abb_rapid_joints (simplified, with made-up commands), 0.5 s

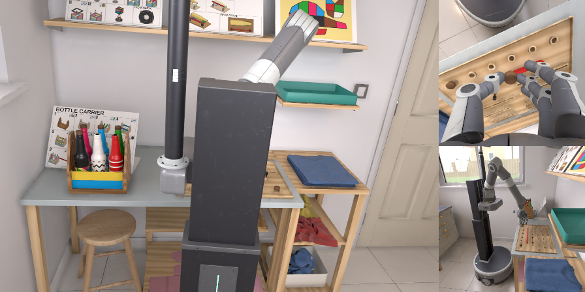R joints 52 42 44 131 -61 29 -46, 453 -49 147, 4 13 -99, 30 94 13, 21, tips 0 -26 177, 30 33 178, 0 18 179, -30 33 178. Torso joints 845. Base. Camera -971 51 814, 92 -2 -38, 1 -100 9
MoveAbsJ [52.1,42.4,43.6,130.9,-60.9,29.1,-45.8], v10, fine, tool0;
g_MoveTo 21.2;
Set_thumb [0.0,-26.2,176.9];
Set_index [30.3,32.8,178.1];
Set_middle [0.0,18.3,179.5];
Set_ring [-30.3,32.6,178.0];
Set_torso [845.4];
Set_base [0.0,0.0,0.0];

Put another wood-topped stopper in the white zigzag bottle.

MoveAbsJ [37.5,33.0,46.6,136.3,-55.6,25.8,-18.4], v300, fine, tool0;
g_MoveTo 6.3;
Set_thumb [0.0,-15.2,173.6];
Set_index [30.3,32.9,178.1];
Set_middle [0.0,1.3,172.6];
Set_ring [-30.3,32.7,178.1];
